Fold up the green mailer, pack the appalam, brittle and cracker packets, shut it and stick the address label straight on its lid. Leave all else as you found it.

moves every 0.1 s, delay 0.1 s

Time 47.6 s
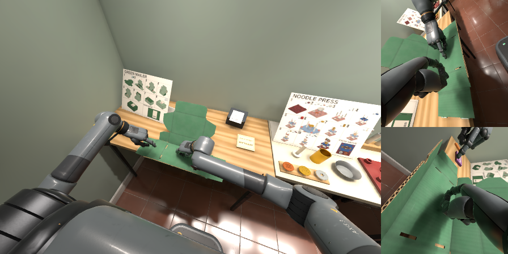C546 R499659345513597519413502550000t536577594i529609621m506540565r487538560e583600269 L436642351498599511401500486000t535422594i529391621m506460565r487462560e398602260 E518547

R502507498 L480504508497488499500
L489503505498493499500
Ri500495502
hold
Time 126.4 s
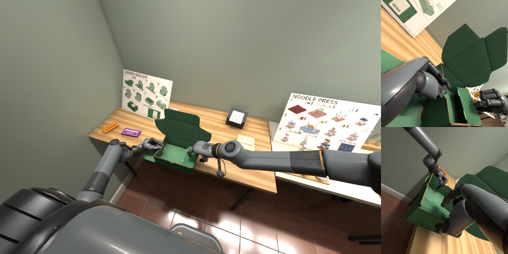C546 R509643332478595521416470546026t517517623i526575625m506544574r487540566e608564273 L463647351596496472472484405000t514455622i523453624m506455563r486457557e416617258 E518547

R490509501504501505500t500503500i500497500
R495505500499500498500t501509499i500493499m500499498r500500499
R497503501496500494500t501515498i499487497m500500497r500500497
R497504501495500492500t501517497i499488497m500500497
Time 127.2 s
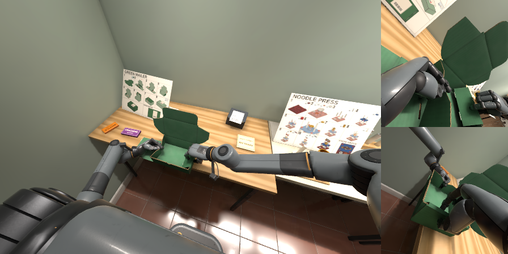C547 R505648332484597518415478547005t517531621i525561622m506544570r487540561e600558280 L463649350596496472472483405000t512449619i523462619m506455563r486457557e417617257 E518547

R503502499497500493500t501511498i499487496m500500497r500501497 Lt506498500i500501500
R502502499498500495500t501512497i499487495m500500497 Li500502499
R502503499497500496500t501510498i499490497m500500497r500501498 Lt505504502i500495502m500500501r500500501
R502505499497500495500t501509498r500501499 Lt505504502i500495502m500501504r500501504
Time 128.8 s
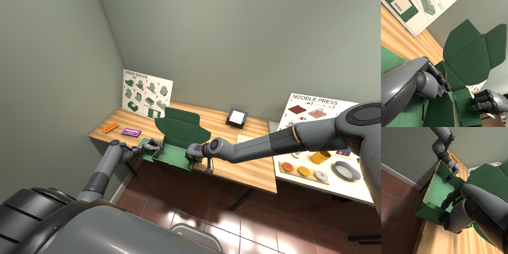C546 R507648332501599510413496549001t516534621i525559622m506545564r486542556e588543289 L463649351596496472472484405000t512451620i523459621m506455564r486457556e417617258 E518547

Lt505506503i501492503m500501507r500502506
Lt506495498i500504498
Lm500500499r500500499
Lt506495498
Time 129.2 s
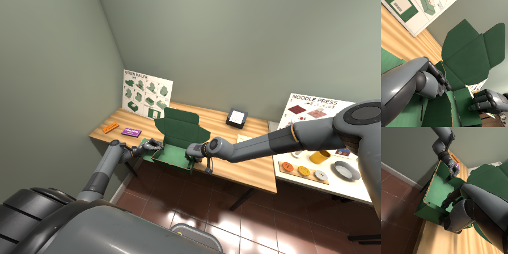C546 R507649332501600510413496549001t516534621i525559622m506545564r486542556e588543289 L463649351596496472472484405000t512452621i523457622m506456571r487459563e417617258 E518547

Lt506492498i500506497m500500497r500500497
Lm500500497r500499497
Lm500500497
Lt506496499i500503499m500500497r500499498
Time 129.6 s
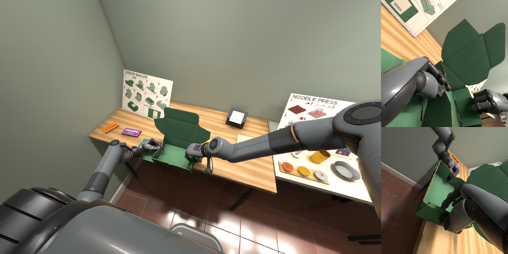C546 R507649332501600510413496549001t516534621i525559622m506545564r486542556e588543290 L463648351596496472472484405000t512451621i523458622m506455568r487459559e417617258 E518547

L501500502t506497499i500502499
R505515497 L501493502t505501500i500499500m500501499r500500501
R505513497 L500486502t505506503i501493503m500501503r500501504
R505511497 L499482503t505505502m500501506r500502506
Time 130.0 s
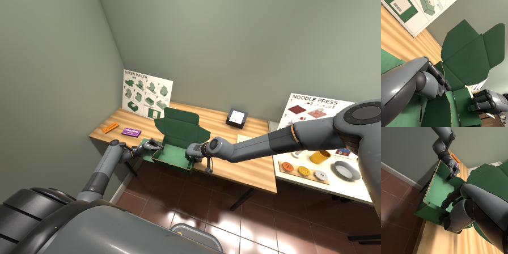C546 R507648332501600510413496549001t516534621i525559622m506545564r486542556e588542289 L463646351596496472472484405000t512453621i523457622m506456565r487458558e416616257 E518547

R505509497 L499483502t504504502m500500503r500501505e490498495
L499489501t503513503i502485504m500500502r500500504e493499497
L499496500501500500500t501523503i503469504m500500502r500500503
L499499500t504536502i504458503m500500505r500500503
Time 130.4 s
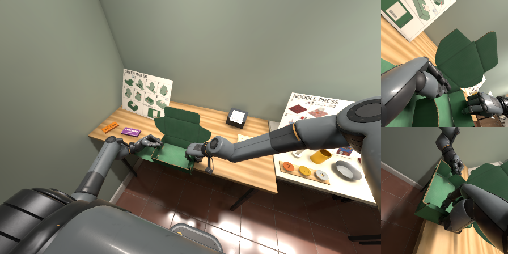C546 R507647332501600509413497549001t516534621i525559622m506545564r486542556e588541289 L462640351596497472472484405000t512454622i523455623m506456570r487459564e414615255 E518547

L499500501t504530500i503474499
L499500501501500500500t503519499i502485498m500500503
L499500501
L499500501
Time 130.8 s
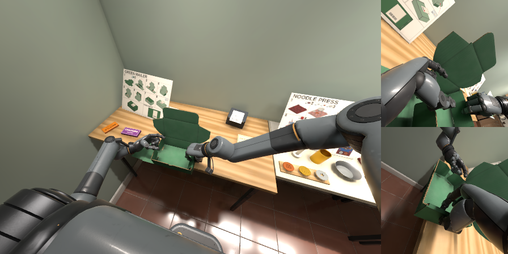C546 R508648332501600509413497549001t516534621i525559622m506545564r486542556e588541289 L461639351596497472472485405038t517491624i527416626m506456575r487459567e414615255 E518547

L499500501501501499500
L499500500
L499500500
L499499501501500500500
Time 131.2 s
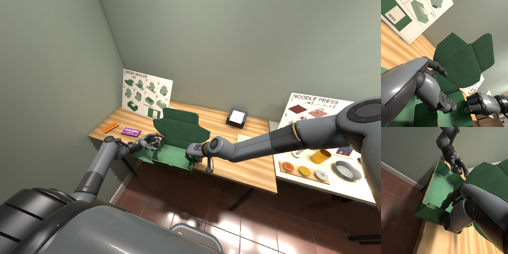C546 R508648332501600509413497549001t516534621i525559622m506545564r486542556e588541289 L461639350596496472471487405043t517494624i527413625m506456575r487459567e414615255 E518547

L499499501
L499500501
L499500500
L499501501
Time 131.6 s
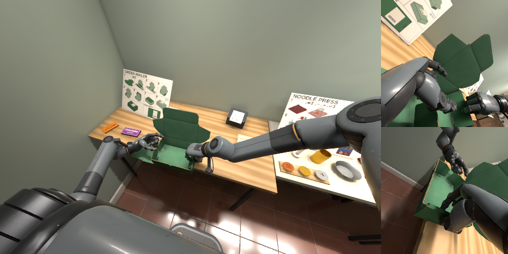C546 R508648332502600509413497549001t516534621i525559622m506545564r486542556e588541289 L460639350596497472471488405043t517494624i527413625m506456575r487459567e414615255 E518547

L500502501
L501503501
L501503501501500500500
L501503501
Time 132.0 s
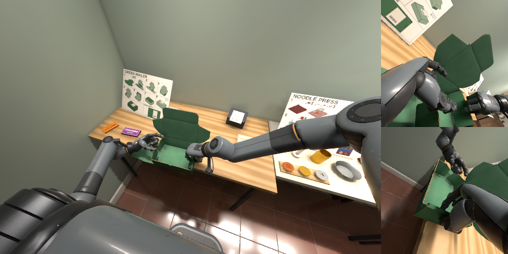C546 R508648332502600509413497549001t516534621i525559622m506545564r486542556e588541289 L460639350596497472471488405043t517494624i527413625m506456575r487459567e414615256 E518547

hold
L501502501
hold
hold
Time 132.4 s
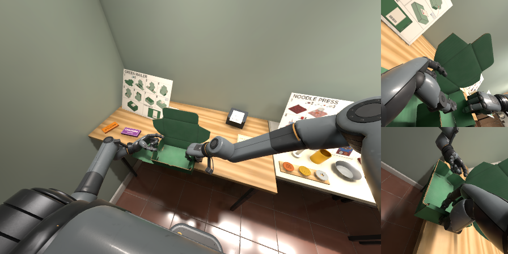C546 R508648332502600509413497549001t515534621i525559622m506545564r486542556e588541289 L460640350596497472472489405043t517494624i527413625m506456575r487459567e414615256 E518547

hold
hold
hold
L501501502
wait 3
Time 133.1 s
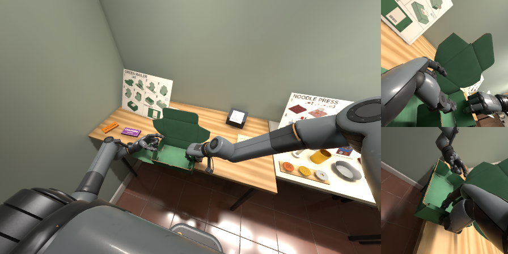C546 R508648332502600509413497549001t515534621i525559622m506545564r486542556e588541289 L460640351596497472471489405043t517494624i527413625m506456575r487459567e415615256 E518547

Rt504518493i499482492 L500505496499498500500t500502500i500499500
Rt504515495i499484494 L499511492499496500500
Rt503514495i499485494 L499512494t500501500
Rt503513496i499487495 L500510499500499500500
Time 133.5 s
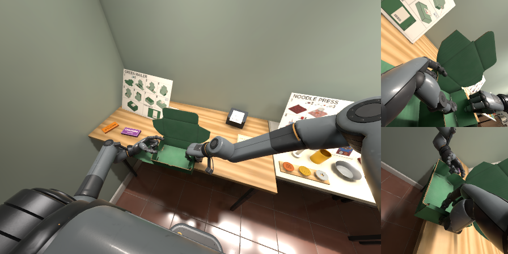C546 R508648332502600509413497549001t516534621i525559622m506545564r486542556e588541289 L459643348597497475475488404045t517496624i527412625m506456575r487459567e415616253 E518547

R502508499500499500500t503512496
R501507499500498501500t503511496i499488496 L501503501
R500506500501498502500 Lt499495500i500504500m500500499r500500499
R499505500501498502500t503511497 Lt499490500i499509500m500500497r500500497
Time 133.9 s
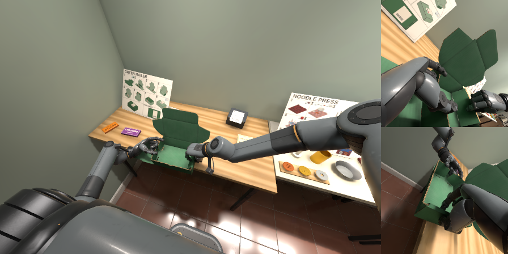C546 R507648332500599510412495548002t516534621i525559622m506545564r486542556e588542289 L459644349597497475475488404045t518496624i527413625m506456575r487459567e416616253 E518547

R499504501501498503500i499489497 L500503501t499483500i499515499
R498503501501498503500t502509498i499492498 L500504501t499479498i498518497m500500497r500500497
R497502501501498503500t501504499i500498499 L500505500499500500500t499480497i498518496m500500497r500500497
R497501502501498503500t500502499i500501499 L500505501t499483496i499516496m500500497r500500497
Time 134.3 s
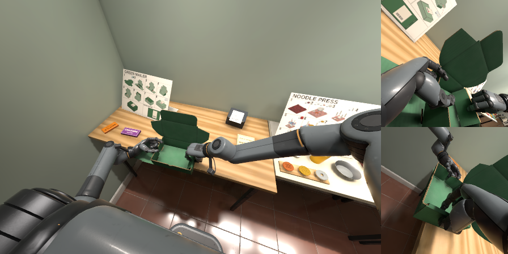C546 R506647332496599512411491545003t516531622i525558623m506545564r486542556e592547287 L459645349597497475475488404018t519478623i526430623m506456571r487459563e415616253 E518547

R496501502502498503500t500501499 L499504501499499500500t499489498i499510498m500500497r500500497
R496500502502498504500 L499504500t499499500i500501501m500500497r500500497
R497498501503498507500t500502499i500500501 Lt499506502i501494503m500500497
R499498501504499508500t500500499i500504501 L500504500t499509502i501492502m500500497r500499498
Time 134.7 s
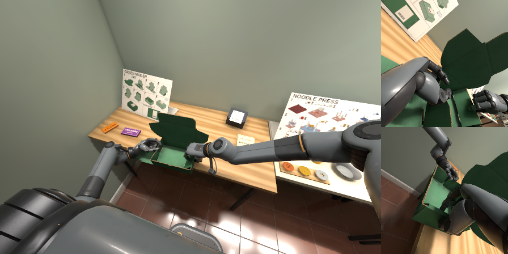C546 R505647332488598515411483542009t515527622i525561622m506545564r486542556e597555283 L459646349597497476476488404003t519467621i525439623m506456567r487459559e416616253 E518547

R500499501503500506500t501501499 Lt498509502i501492502m500499498
Rt501502499i500503500 Lt498508501i501492501m500499500r500499500
Lt498507501m500500502r500500502
Rt501503500 Lt498506501i500493501m500501504r500501503
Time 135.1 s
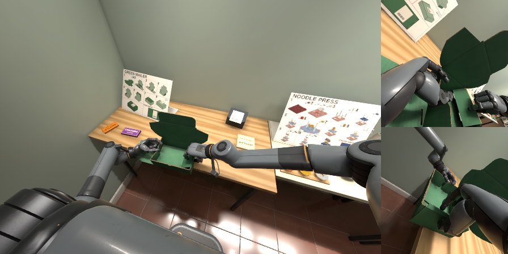C546 R505646332483597517412477541012t515526622i525564623m506545564r486542556e601560280 L459645349597497476476488404012t519474623i525434623m506455565r487458558e416616254 E518547

Rt501504500 L499505500498500501500m500501504r500501504
Lt498505500m500500504
Rt501505499i500500499 Lt498504500i500494501r500500503
Ri500499499 Lm500500502
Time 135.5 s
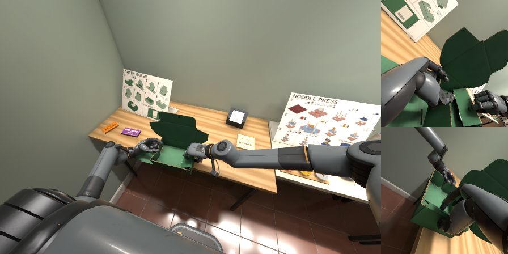C546 R505646332483597517412477541012t515527622i525565623m506545564r486542556e601561280 L459645349597497476476487404016t519477623i525433624m506456571r487459563e416616253 E518547

Rt501505499 Lm500500502r500500502
Ri500498500
Rt501505499 L499505500499500500500t498504501
L499506501501500499500m500500501
Rt501506499i500497500 L499507501504500499500i501494501r500500501
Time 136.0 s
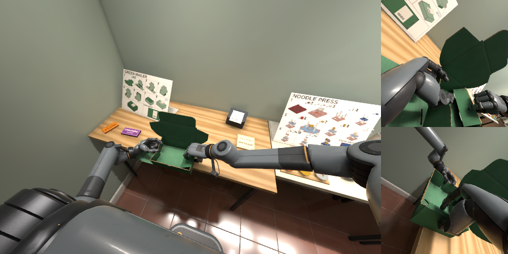C546 R505646332483597517412477541011t515527622i525565623m506545564r486542556e601561280 L459645349597497476476488404017t519477623i525432624m506456573r487459565e416616253 E518547

Rt501506498 L499507501505500499500t497503500
L499508501505501498500
Rt501506498 L499508501505501498500
R499501502i500497499 L499508501505500499500
